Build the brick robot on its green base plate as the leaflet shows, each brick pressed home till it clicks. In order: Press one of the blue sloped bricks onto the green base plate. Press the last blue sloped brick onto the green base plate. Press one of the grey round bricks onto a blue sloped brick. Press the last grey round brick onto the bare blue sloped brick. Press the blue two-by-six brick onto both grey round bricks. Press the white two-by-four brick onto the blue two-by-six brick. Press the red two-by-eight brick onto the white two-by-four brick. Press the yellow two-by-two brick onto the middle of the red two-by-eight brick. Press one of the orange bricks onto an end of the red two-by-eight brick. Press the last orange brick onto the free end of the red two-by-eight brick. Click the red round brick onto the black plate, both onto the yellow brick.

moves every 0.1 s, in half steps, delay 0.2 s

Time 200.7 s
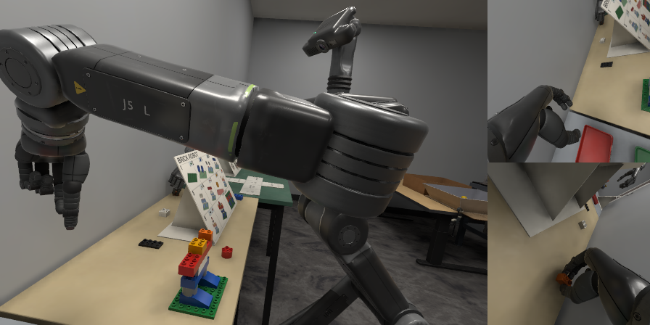C510 R426596538464593498507500400013t515530625i524558626m506558626r490540566l479540559e508523549 L438542335500600500562500422049t515485624i523421625m506422625r490460566l479461560e526507306

Rt502521492i498492496m499492495r500500497l500500497
R503492499t502523492i498490496m499490495
R503482497i498489495r500500497l501501498
R510452491500496500500i498488496r500500497l501501498e514470519
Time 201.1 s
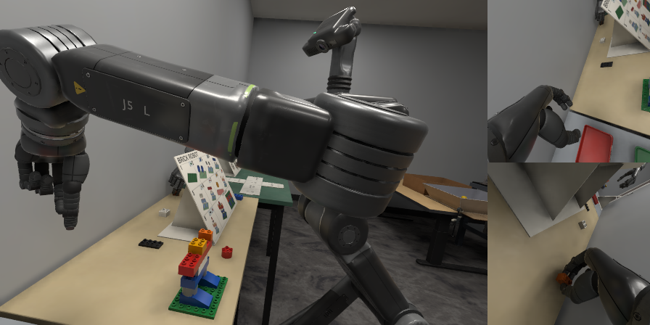C510 R426596538464593498507500400011t515532624i523558625m506558625r490540564l478540557e508523549 L438542335500600500562500422049t515485624i523421625m506422625r490460566l479461560e526507306

R517422479499494502500l501501498e526454532
R525390463499492502500i498489496r500500497l500500498
R531378448497492501500
R533370433497492501500m500490495r500501497l500500498
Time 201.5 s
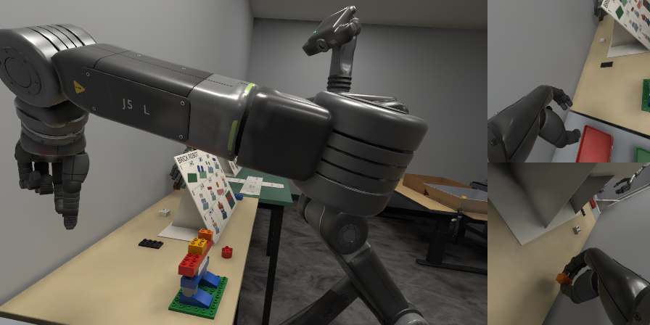C510 R428585536463593497509500400011t515532624i523558625m506558625r490540561l479541554e511517552 L438542335500600500562500422049t515485624i523421625m506422625r490460566l479461560e527507306

R532374424
R531380416
R532386409499500502500r500501499l500501499
R533394401499502502500
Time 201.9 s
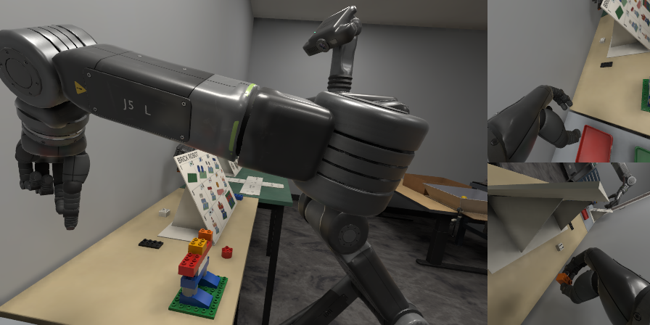C510 R434559522463593494514500401010t515532624i523557625m506558625r490541558l479541552e520508559 L438542335500600500562500422049t515485624i523421625m506422625r490460566l479461560e526507306

R532398392499504502500e496476500
R533410384498506499500r500501499l500500499
R535418378498508499500
R537430373498508499500
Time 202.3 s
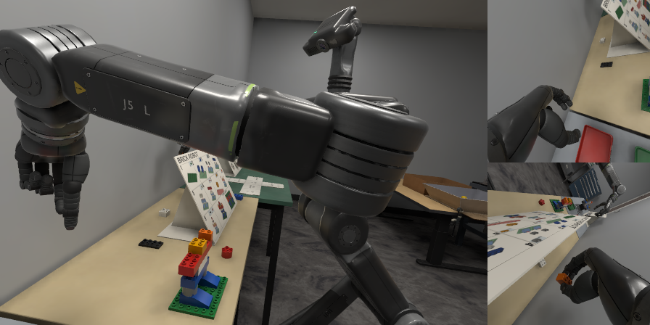C510 R440539502461592495512500401010t515532624i523557625m506558625r490542557l478542552e522503561 L438542335500600500562500422049t515485624i523421625m506422625r490460566l479461560e526507306

R536440370500508500500
R538454365500510500500
R539466363500510500500e428480452
R541480359498510499500
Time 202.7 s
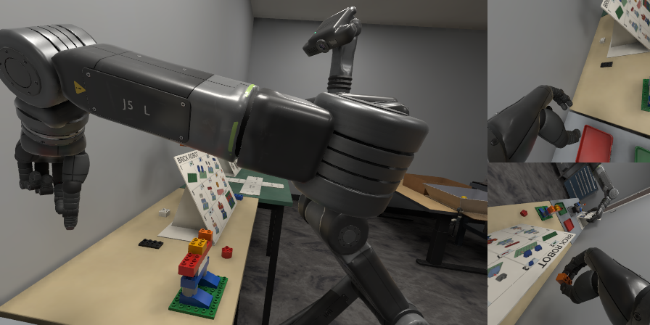C510 R447525476461592498506500400010t515532624i523557625m506558625r490542556l478541551e513500556 L438542335500600500562500422049t515485624i523421625m506422625r490460566l479461560e526507306

R541492357498508499500
R543508358499508497500
R542518360501508498500
R544530362500508500500e422492392
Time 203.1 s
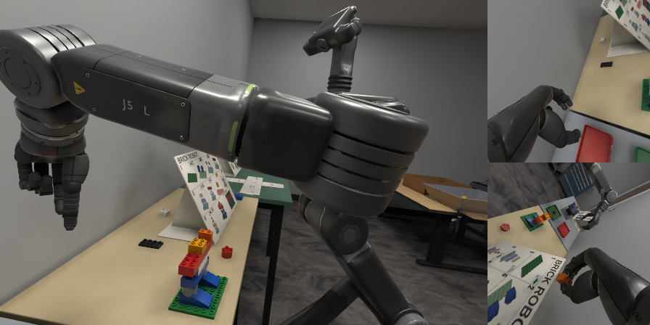C510 R455522447462592500500500400010t515532624i523557625m506558625r490542556l478541551e497497544 L438542335500600500562500422049t515485624i523421625m506422625r490460566l479461560e526507306

R542540366497506501500e432500383
R541548370498506499500e441510382
R539556374498506499500e451520373
R538564375498506499500e462528367
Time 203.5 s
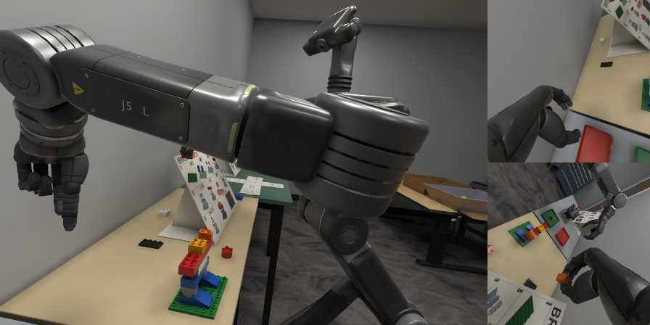C510 R463529419462593502495500400010t515532624i523557625m506558625r490542556l478541551e481496522 L438542335500600500562500422049t515485624i523421625m506422625r490460566l479461560e526507306

R536568377500506500500
R534574380500506500500
R534576382498506499500
R531576388498506499500
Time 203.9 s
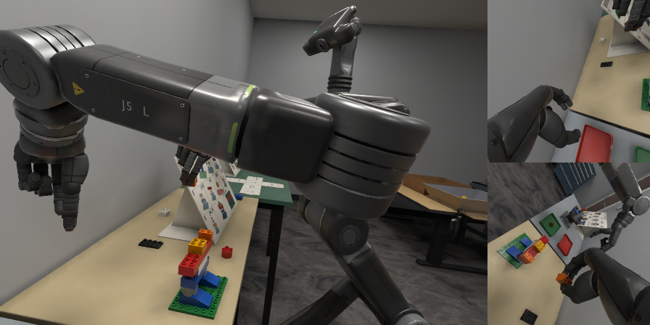C510 R471542393463593504491501400010t515532624i523557625m506558625r490542556l478541551e473500495 L438542335500600500562500422049t515485624i523421625m506422625r490460566l479461560e527507306

R528572397498506499500
R520560416e521532409
R514546437
R509536454499502502500
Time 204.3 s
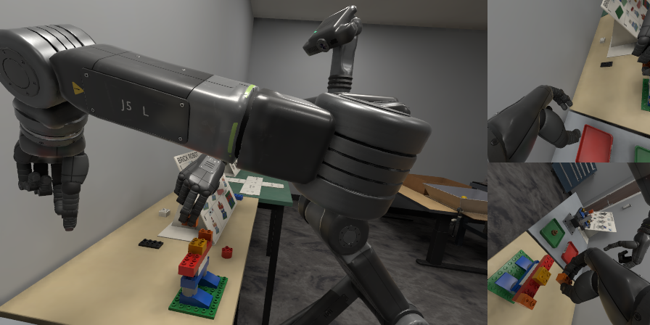C510 R477557370465593505487500401010t515532624i523557625m506558625r490542556l478541551e475510470 L438542335500600500562500422049t515485624i523421625m506422625r490460566l479461560e526507306

R508530462500504500500
R507522472
R505514481e514526480
R503506493
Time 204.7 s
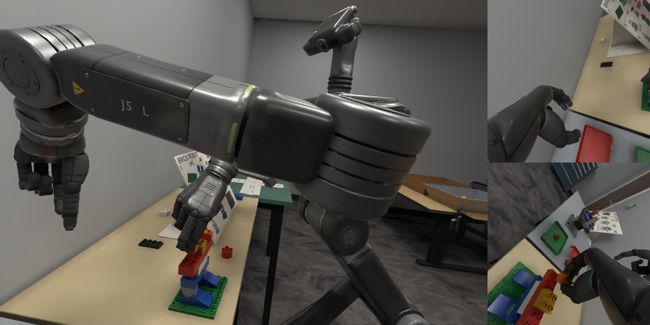C510 R479565360465593506485501401010t515532624i523557625m506558625r490542556l478541551e478514459 L438542335500600500562500422049t515485624i523421625m506422625r490460566l479461560e526507306

R503500499
hold
hold
R501500503
R503504503500502500500
